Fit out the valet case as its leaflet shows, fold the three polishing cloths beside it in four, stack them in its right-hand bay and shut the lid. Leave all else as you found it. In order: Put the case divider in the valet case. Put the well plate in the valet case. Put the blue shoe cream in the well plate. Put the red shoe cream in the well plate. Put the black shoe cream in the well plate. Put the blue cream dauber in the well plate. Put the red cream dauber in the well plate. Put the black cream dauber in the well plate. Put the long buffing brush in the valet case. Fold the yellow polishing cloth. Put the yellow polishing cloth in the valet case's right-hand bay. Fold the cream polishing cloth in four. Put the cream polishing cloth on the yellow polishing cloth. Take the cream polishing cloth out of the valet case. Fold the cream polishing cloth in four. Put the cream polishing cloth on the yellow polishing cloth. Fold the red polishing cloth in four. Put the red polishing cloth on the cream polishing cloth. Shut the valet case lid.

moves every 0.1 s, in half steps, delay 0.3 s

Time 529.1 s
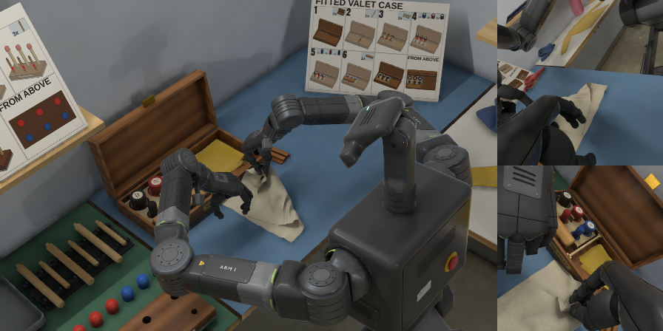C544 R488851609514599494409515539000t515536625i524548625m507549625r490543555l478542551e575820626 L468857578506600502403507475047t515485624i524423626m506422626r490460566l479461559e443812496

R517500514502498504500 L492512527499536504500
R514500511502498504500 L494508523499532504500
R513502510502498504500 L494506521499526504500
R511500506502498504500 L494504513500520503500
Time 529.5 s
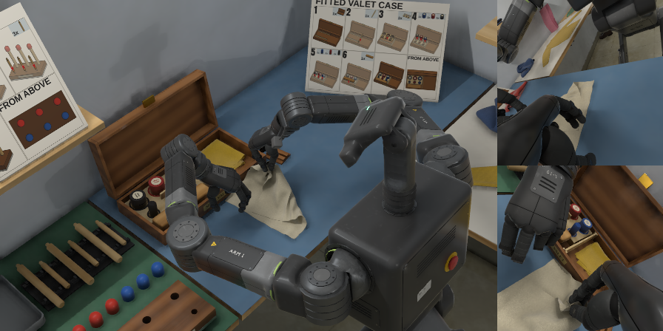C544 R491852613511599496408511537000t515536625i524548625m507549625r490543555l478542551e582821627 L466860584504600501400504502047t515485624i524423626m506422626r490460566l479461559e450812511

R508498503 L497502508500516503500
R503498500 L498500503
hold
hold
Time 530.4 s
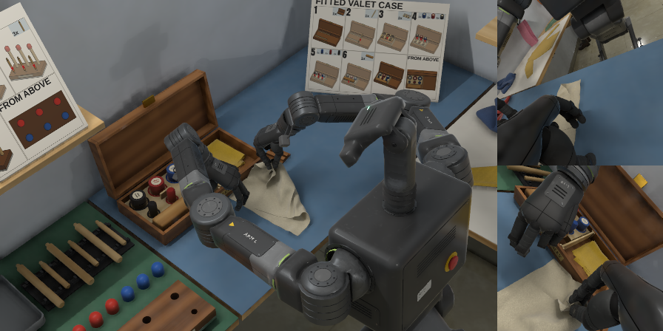C544 R494852615508600497407508536000t515536625i524548625m507549625r490543555l478542551e587821628 L464862589501600500403501522047t515485624i524423626m506422626r490460566l479461559e462810526

hold
hold
hold
R501488496500494503500 L499492489500496500500i500501499
R501478493500490503500 L498486480500490500500t500499501m500501500e469494468
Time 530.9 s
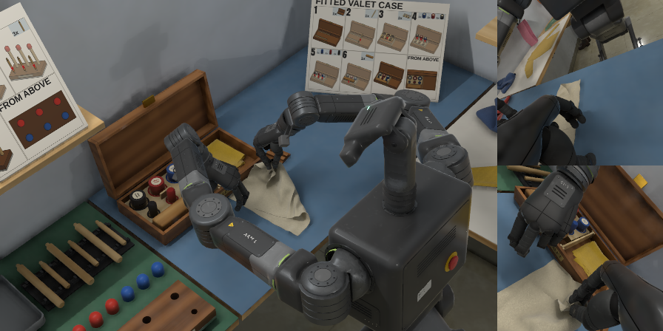C544 R494852615508600497407508536000t515536625i524548625m507549625r490543555l478542551e587821628 L464862589501600500402501522047t515485624i524423626m506422626r490460566l479461559e462810525

R499464492500486503500 L493478469500482500500t500499500
R499454489498482503500 L491472463500476500500
R499440489496476505500 L489466453501468498500
R500432487497472508500 L489462446501464498500
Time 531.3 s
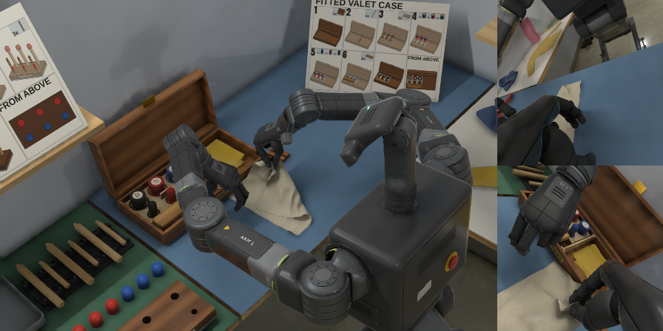C544 R494850615507600497405507531000t515536625i524548625m507549625r490543555l478542551e587821628 L464861587501600500402501518046t515484625i524424625m506423626r490460566l479461559e458809522

R500428487498470509500 L492462445504464501500
R500430487497468508500 L501464450510464503500
R497432488496468505500e488472503 L510470455515466507500e464488403
R494438488498470503500 L517474460519468508500e472488407
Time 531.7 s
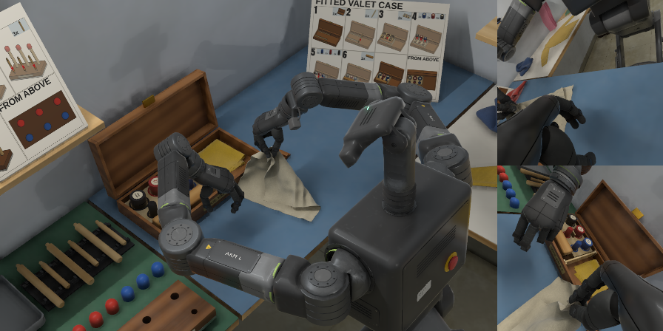C544 R493837613503600496401503514000t515536625i524548625m507549625r490543555l478542551e587817629 L461854577501600500400501494045t515484624i524424625m506423626r490460566l479461559e447808506

R491442488499470502500 L520476462521470509500e479490410
R489448489497470500500 L521478460519470508500
R487450490497468500500 L521476460521470509500
R487452490498468499500 L521476460521470509500
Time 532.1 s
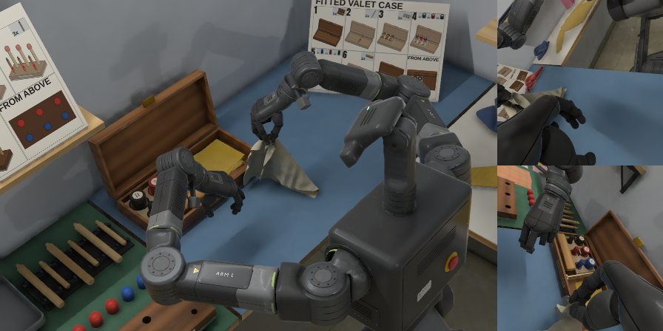C544 R492824610500600495400500491000t515536625i524548625m507549625r490543555l478542551e585811629 L463848569494599512405498470045t515484624i524424625m506423626r490460566l479461559e439806485

R487450490500468500500 L521476460520468510500
R486452489498470499500 L521476463520468510500
R487452490498470499500 L525478469521470512500
R487450490498468499500 L531478476520472513500
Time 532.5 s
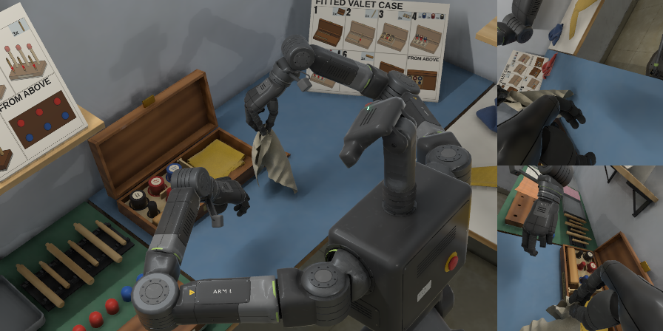C544 R489814608502600494405500469000t515536625i524548625m507549625r490543555l478542551e577807629 L467843561483596523414497449045t515484624i524424625m506423626r490460566l479461559e437804467

R487450490498468499500 L541480494518474516500
R489454491498470499500 L550480511518474519500
R488452493500470500500 L557482522518474522500
R488452493500470500500 L557480524517474524500e496488589
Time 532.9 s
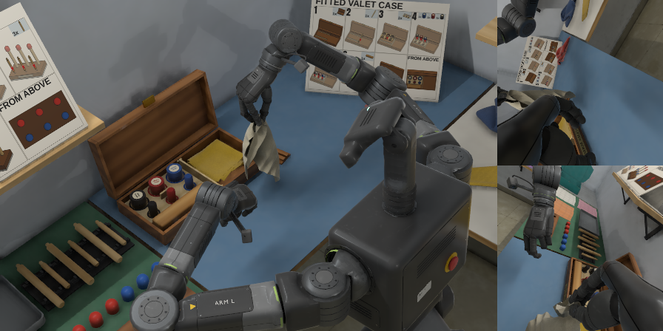C544 R486804606504600493415500448000t516536625i524548625m507548625r490543555l478542551e568801626 L471839556468589532427498432045t515484624i524424625m506423626r490460566l479461559e437802455

R489450491498468499500 L555480523517474524500e501486605
R489452491498468499500 L554480522518474522500
R490458490498474499500 L548482520517476521500
R492464491500478500500e471454472 L540484517514480518500
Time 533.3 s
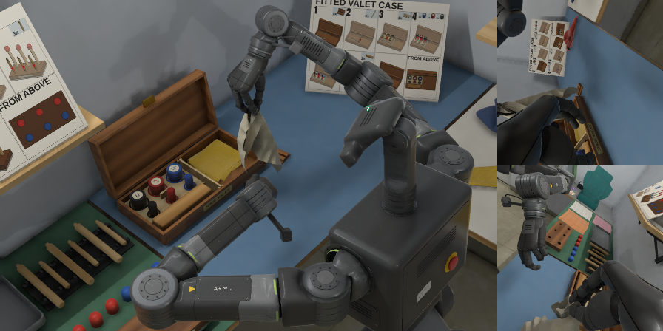C544 R483795605506600494428500430000t516536625i524548625m507548625r490543555l478542551e558793622 L482835560449579534441497419045t515484624i524424625m506423626r490460566l479461559e437800467

R495474493500484500500e483460479 L531488512510486513500
R497480495500488500500e491470483 L524490509507490508500
L512494504503496505500
R500494497 L504498501
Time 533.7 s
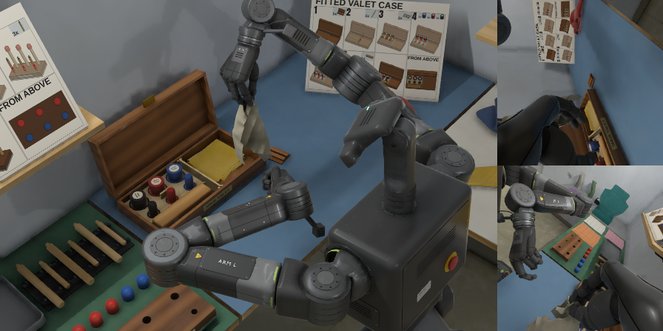C544 R481787603508599494443500418000t516536625i524549625m507548625r490543555l478542551e549784615 L490831564433567533455499411045t515484624i524424625m506423626r490460566l479461559e440798491

hold
hold
hold
hold
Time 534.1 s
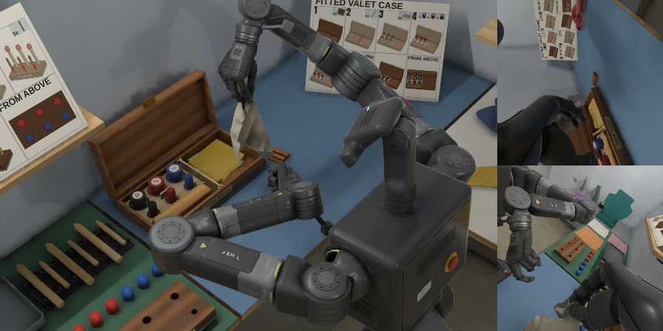C544 R481785603508599494446500416000t516536625i524549625m507548625r490543555l478542551e548780613 L492831565430564532458500409045t515484624i524424625m506423626r490460566l479461559e443797498

hold
R503498500
L502498501
R503498500
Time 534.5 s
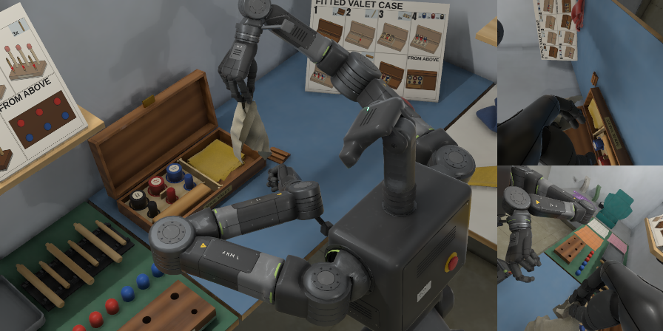C544 R481785603508599494446500416000t516536625i524549625m507548625r490543555l478542551e548780613 L492831565431564532458500409045t515484624i524424625m506423626r490460566l479461559e443797498

hold
hold
hold
hold
